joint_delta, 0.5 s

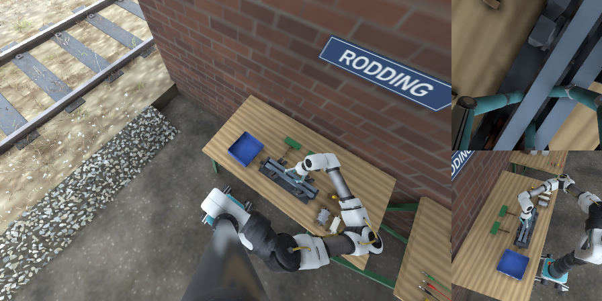R joints 66 51 -77 101 -106 87 49, 477 -197 88, 0 0 -100, -100 0 0, 41, tips 0 -11 202, 27 22 200, -27 22 200. Torso joints 470. Base. Camera 22 25 1119, 29 22 -93, 61 -79 -1

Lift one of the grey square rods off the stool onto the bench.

R533505519518531544507485t500516495i499490499m501490499 B500500500
